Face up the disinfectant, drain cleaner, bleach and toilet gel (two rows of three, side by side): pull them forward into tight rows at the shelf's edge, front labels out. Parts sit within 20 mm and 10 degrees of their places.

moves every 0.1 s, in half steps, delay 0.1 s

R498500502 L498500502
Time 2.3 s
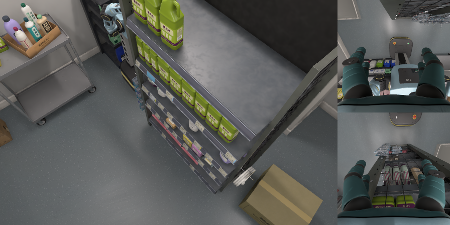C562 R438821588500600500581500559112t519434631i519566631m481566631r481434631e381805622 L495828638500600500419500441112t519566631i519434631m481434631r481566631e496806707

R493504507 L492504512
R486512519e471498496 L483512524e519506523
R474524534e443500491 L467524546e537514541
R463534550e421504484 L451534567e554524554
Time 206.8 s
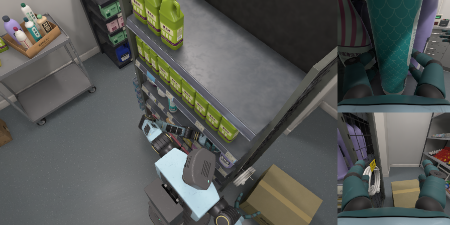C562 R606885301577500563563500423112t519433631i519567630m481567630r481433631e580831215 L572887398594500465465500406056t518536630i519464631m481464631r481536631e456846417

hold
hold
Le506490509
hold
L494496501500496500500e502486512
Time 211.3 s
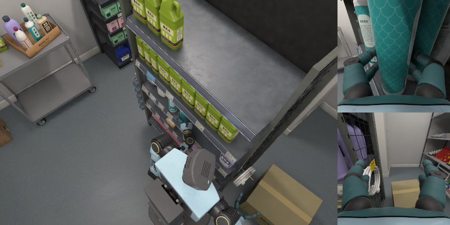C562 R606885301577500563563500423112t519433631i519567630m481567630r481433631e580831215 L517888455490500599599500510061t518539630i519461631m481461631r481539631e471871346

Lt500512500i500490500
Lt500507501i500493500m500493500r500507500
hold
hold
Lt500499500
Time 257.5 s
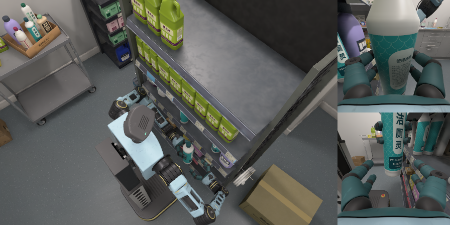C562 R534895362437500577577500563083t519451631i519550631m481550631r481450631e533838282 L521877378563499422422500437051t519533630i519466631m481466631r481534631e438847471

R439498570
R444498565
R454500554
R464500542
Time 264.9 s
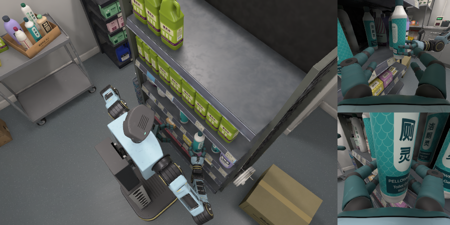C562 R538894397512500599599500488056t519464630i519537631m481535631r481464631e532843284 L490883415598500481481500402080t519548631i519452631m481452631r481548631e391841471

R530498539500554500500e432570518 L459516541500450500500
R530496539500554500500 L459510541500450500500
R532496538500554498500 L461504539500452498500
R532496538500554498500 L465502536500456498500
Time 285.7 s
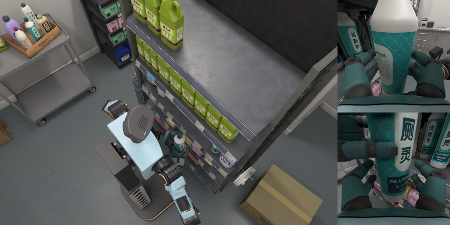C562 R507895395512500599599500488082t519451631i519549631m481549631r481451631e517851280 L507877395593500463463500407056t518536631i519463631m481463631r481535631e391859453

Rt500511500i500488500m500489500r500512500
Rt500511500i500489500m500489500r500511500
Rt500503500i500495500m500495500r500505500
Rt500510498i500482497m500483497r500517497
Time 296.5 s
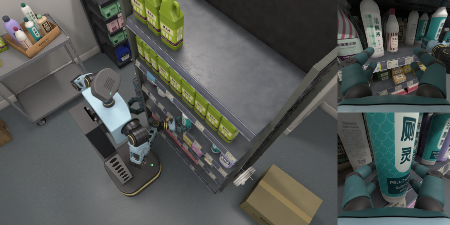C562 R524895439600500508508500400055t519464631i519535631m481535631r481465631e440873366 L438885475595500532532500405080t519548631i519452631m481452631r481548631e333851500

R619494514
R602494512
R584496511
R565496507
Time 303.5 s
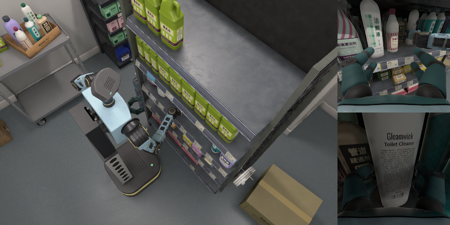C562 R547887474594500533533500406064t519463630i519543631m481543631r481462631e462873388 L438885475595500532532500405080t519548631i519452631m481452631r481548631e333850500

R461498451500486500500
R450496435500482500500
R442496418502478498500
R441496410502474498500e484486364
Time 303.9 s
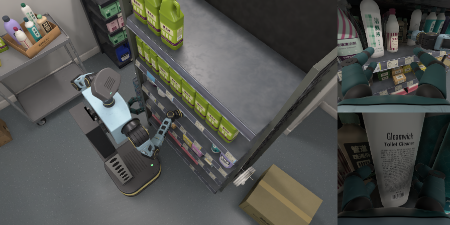C562 R542887468592501539539500408064t519463630i519543631m481543631r481462631e458874378 L438885475595500532532500405080t519548631i519452631m481452631r481548631e333850500

R449496412502474498500
R461496420500478500500
R474496436500482500500
R482498451500488500500
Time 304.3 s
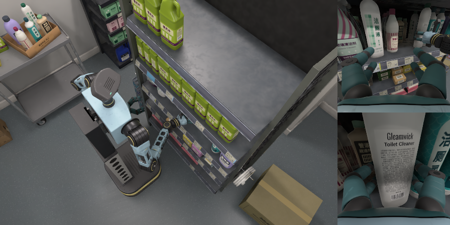C562 R534886454586500551551500414064t519463630i519543631m481543631r481462631e456872358 L438885475595500532532500405080t519548631i519452631m481452631r481548631e333851500

R490502469500492498500
R494510483t500517497i500470495m500470495r500527494
Rt500506500i500490500m500490500r500509500
Rt500499500i500501500m500501500r500499500
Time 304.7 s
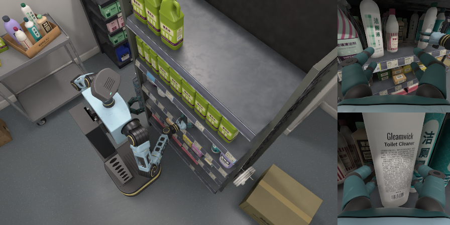C562 R532887448583500556556500417064t519463630i519543631m481543631r481462631e456868349 L438885475595500532532500405080t519548631i519452631m481452631r481548631e333851500

Rt500497500i500503500m500503500r500497500
Rt500495500i500504500m500505500r500495500
Rt500485500i500513500m500512500r500486500
Rt500485500i500511500
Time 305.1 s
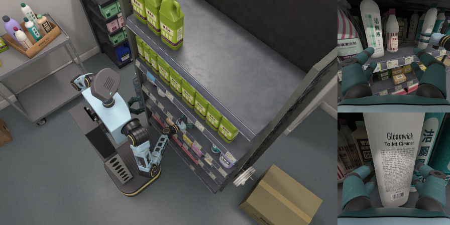C562 R532888448583500556556500417071t519459631i519546631m481546631r481459631e457868349 L438885475595500532532500405080t519548631i519452631m481452631r481548631e333851500

Rt500491500i500504500m500504500r500491500
Rt500499500m500499499r500497499
Rm500497500
R500500500
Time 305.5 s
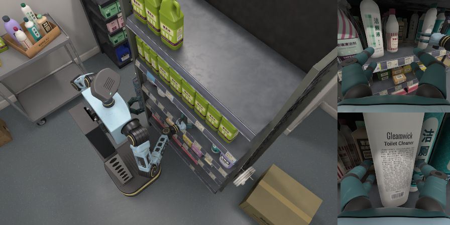C562 R532888448583500556556500417090t519447631i519553632m481553631r481447631e457868349 L438885475595500532532500405080t519548631i519452631m481452631r481548631e333851500

Rm500499500
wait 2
R486500493 L491500508
R470500486 L485498517
R447500480500498500500 L479498525
R425500485500496500500 L477498527
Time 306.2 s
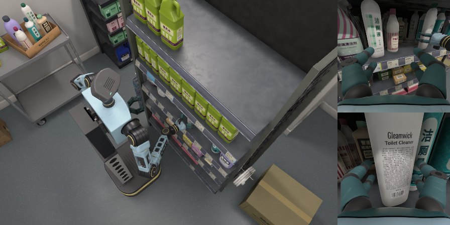C562 R530888447583500556556500417089t519447631i519553632m481552631r481447631e456868348 L437885476595500532532500405080t519548631i519452631m481452631r481548631e333850501

R407498505500492500500 L482500520500498500500
R396498530502490500500
R393498555502490500500 L495500505
R395498573502490500500m500501500e467518537
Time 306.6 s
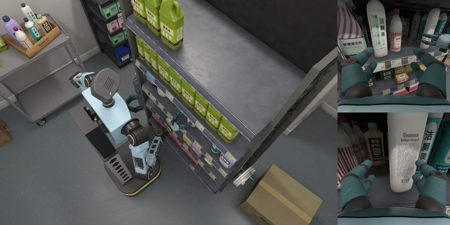C562 R517888447581500559559500419089t519447631i519553632m481552631r481447631e450866345 L434885479595500532532500405080t519548631i519452631m481452631r481548631e332846504

R399498584500488500500
R403498592500488500500
R409500594500488500500
R413498594500488500500
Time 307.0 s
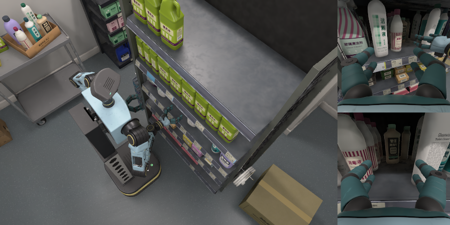C562 R500888460578500563563500422089t519447631i519553632m481553631r481447631e444870352 L434885480595500533533500405080t519548631i519452631m481452631r481548631e332846504

R422498586500488500500
R432498575500488500500
R447500560
R460500545500492500500
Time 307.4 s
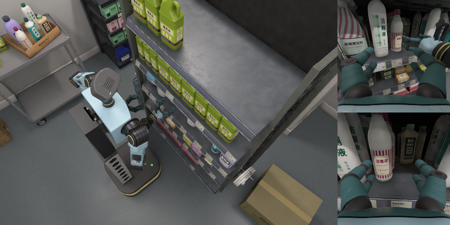C562 R487887474574500567567500426089t519447631i519553632m481553631r481447631e440872362 L434885480594500533533500406080t519548631i519452631m481452631r481548631e332846504

R475500528
hold
hold
hold
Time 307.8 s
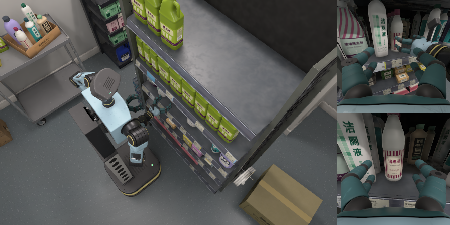C562 R482888480572500569569500428089t519447631i519553632m481553631r481447631e438873367 L434885480595500533533500405080t519548631i519452631m481452631r481548631e332846504

hold
R519500514
R537500533
R560498555
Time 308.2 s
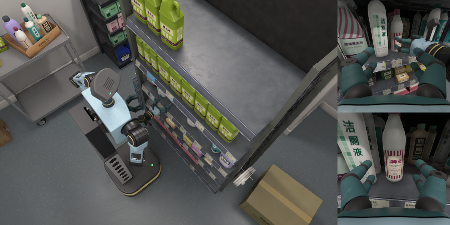C562 R483888481572500570570500428089t519447631i519553632m481553631r481447631e438873367 L434885480595500533533500405080t519548631i519452631m481452631r481548631e332846504

R575500566e537510568
R575500568e539506572
R568500564e538502568
R554498552e528498557
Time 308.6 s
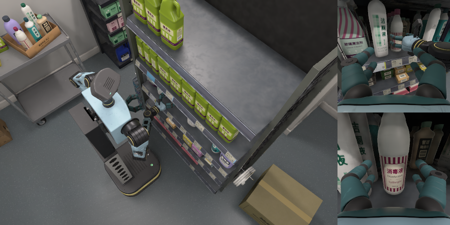C562 R494888492572499570570500428089t519447631i519553632m481553631r481447631e443875377 L434885480595500533533500405080t519548631i519452631m481452631r481548631e332846504

R539498541e521498545
R524498526e514498528
hold
hold
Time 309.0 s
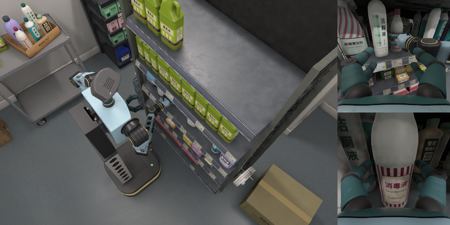C562 R500888499572499570570500428089t519447631i519553632m481553631r481447631e448874386 L434885480595500533533500405080t519548631i519452631m481452631r481548631e332846504

Rt500507501i500496500m500495500r500507501
Rt500513501i500489500m500488500r500513501
Rt500512500r500513500
Rt500510500i500490500m500489500r500511500
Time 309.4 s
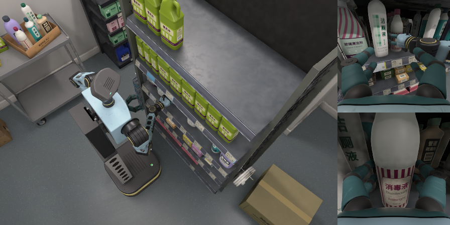C562 R500887499572500570570500428075t519456632i519547632m481546631r481455632e448874386 L434885480595500533533500405080t519548631i519452631m481452631r481548631e332846504

Rt500504500i500496500m500501500r500504500
R500500498t500499500i500503500r500505500
Rt500508499i500487500m500486500r500513499
Rt500518497i500471496m500469496r500527495
Rt500526494i500459491m500459491r500538489
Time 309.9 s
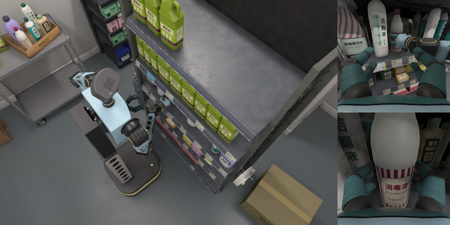C562 R500888499572500570570500428067t519461631i519545632m481545631r481462631e448874386 L434885480595500533533500405080t519548631i519452631m481452631r481548631e332846504

R499492496i500461491
R499484496i500463491
hold
hold
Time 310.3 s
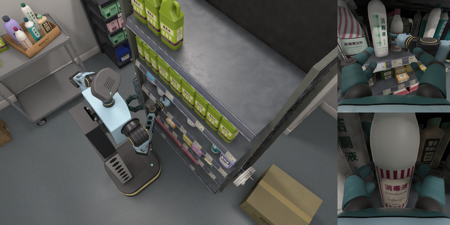C562 R500887499572500570570500428063t519463631i519542631m481542631r481462631e448874386 L434885480595500533533500405080t519548631i519452631m481452631r481548631e332846504

hold
hold
R500494498
R500492498
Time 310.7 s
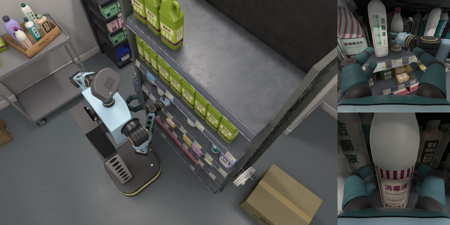C562 R501886499572500570570500428063t519463631i519542631m481542631r481462631e447874386 L434885480595500533533500405080t519548631i519452631m481452631r481548631e332846504

hold
hold
hold
R500496482500502500500
R503498463500504500500
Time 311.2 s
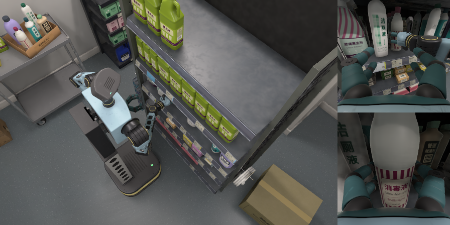C562 R501886499572500570570500428063t519463631i519542631m481542631r481462631e447874386 L434885480595500533533500405080t519548631i519452631m481452631r481548631e332846504

R507498435500508500500
R510498412500512500500
R514496389500514500500
R518496372500516500500
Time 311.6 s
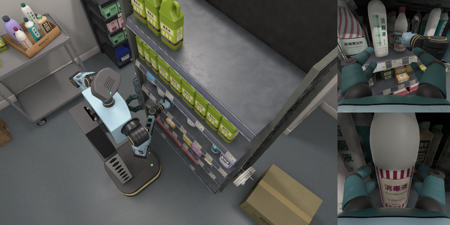C562 R502886491574500567567500426063t519463631i519541631m481542631r481462631e445875379 L434885480595500533533500405080t519548631i519452631m481452631r481548631e332846504

R523496363502518500500
R524496358502520500500e493480397
R526496358502520500500e495474399
R528496359500520500500
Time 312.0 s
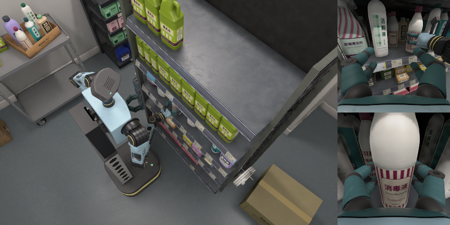C562 R505886470579501561561500421062t519463631i519541631m481542631r481462631e442873364 L434885480595500533533500405080t519548631i519452631m481452631r481548631e332846504

R537498362500520498500
R543498364500522498500
R559498371502522498500
R573498381502522500500
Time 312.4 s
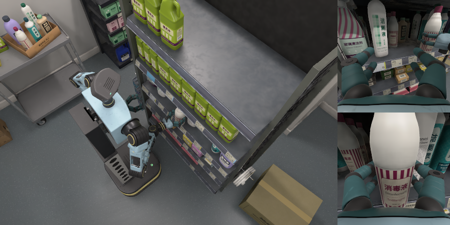C562 R510886448585501552552500415062t519463631i519541631m481542631r481462631e442868348 L434885480595500533533500405080t519548631i519452631m481452631r481548631e332846504

R590498390500522500500
R599498396500522500500e527478462
R605496403500520498500
R609496406500520498500
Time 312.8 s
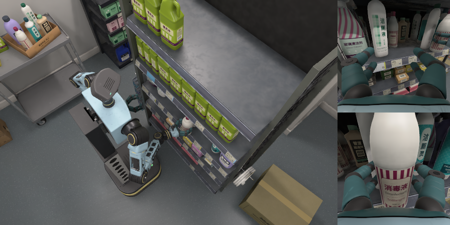C562 R523886430590501543543500410062t519463631i519541631m481542631r481462631e444863339 L434885480595500533533500405080t519548631i519452631m481452631r481548631e332846504

R609496414500520498500
R607496423500520500500
R596496439500518500500
R582496454500514500500
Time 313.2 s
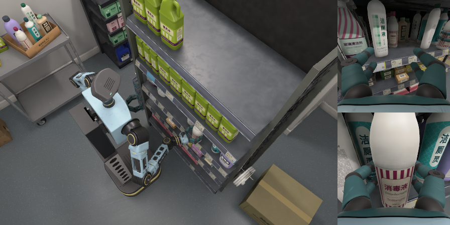C562 R541886416594500534534500406062t519463631i519541631m481542631r481462631e450861336 L434885480595500533533500405080t519548631i519452631m481452631r481548631e332846504

R567496468500512500500
R551498479
R532504487
R517512492t500518497i500472495m500471495r500529493
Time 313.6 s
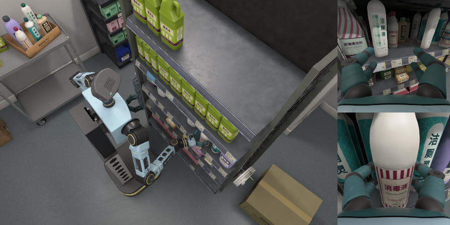C562 R553886410596500528528500404062t519463631i519541631m481542631r481462631e454862338 L434885480595500533533500405080t519548631i519452631m481452631r481548631e332846504

R505512497t500506500i500490500m500490500r500510499
Rt500499500i500501500m500501500r500499500
Rt500497500i500503500m500503500r500497500
Rt500496500i500505500m500505500r500496500
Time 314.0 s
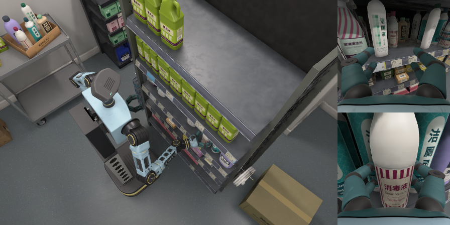C562 R555888409596500527527500404065t519461631i519543631m481543631r481461631e455863339 L434885480595500533533500405080t519548631i519452631m481452631r481548631e332846504

Rt500488500i500511500m500511500r500488500
hold
Rt500493500i500503500m500503500r500493500
Rt500499500
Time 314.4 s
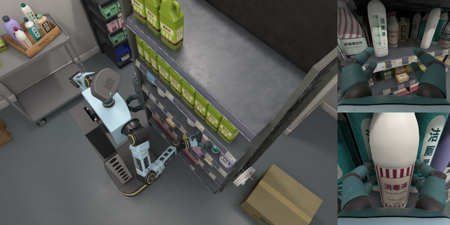C562 R555888409596500526526500404084t519451631i519551632m481552632r481452631e455863339 L434885480595500533533500405080t519548631i519452631m481452631r481548631e332846504

hold
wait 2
R482500493 L488500519500494500500
R463500487e483486479 L473500538500488500500t500501500i500499500m500499500r500501500
R435500481500498500500 L453502567500480500500
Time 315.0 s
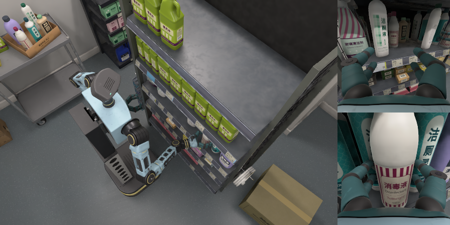C562 R554888408596500526526500404085t519450631i519551631m481551631r481450631e455863339 L433885481594500534534500406080t519548631i519452631m481452631r481548631e332846504

R411498473 L438506586500472500500t500505500i500495500m500495500r500505500
R389494468500496500500 L429510600500468500500
R374490463500496498500 L426514607502466500500
R366486462500494498500 L429512602502466500500
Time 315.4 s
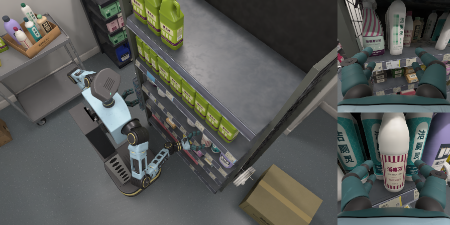C562 R539888404596501528528500404085t519450631i519551631m481551631r481450631e448858332 L424886495589501546546500411088t519552631i519448631m481448632r481552631e330840508

R364484463500494498500e448428445 L437508591502468500500
R373486467502494498500e459430451 L450502574500474500500
R388492470 L461500557500480500500
R410496478502496498500 L477500535500486500500
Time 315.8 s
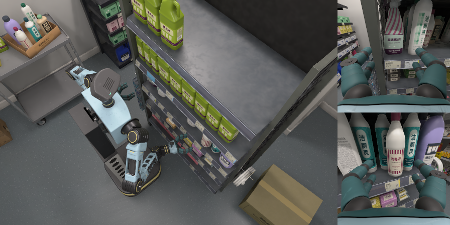C562 R518885399595501531531500405085t519450631i519551631m481551631r481450631e439847323 L414887509581500559559500419089t519553631i519447631m481447632r481553631e329834512

R431498484 L488500519
R457500490
R478500494
hold
